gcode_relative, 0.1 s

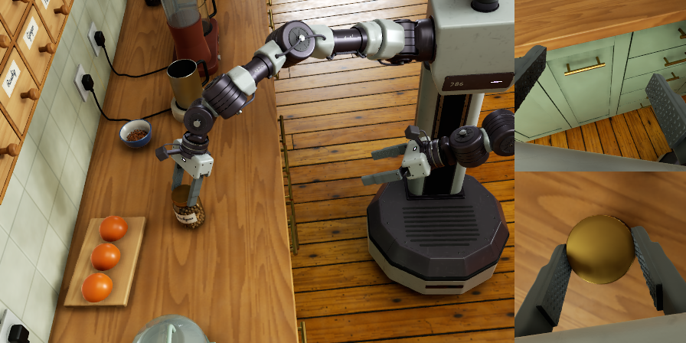R 503 -783 103, 33 -34 -88, -72 -70 0, 59. L 450 -311 128, -15 -89 -42, -93 27 -25, 104. Camera 1323 -406 1118, -65 -14 -74, -7 99 -13

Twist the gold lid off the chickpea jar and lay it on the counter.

T1 G91 G1 X0.2 Y5.3 Z7.6 A0.0 B0.0 C0.0 S50.5
T2 G91 G1 X1.2 Y-7.3 Z-5.3 A-1.2 B1.1 C1.0 S104.0
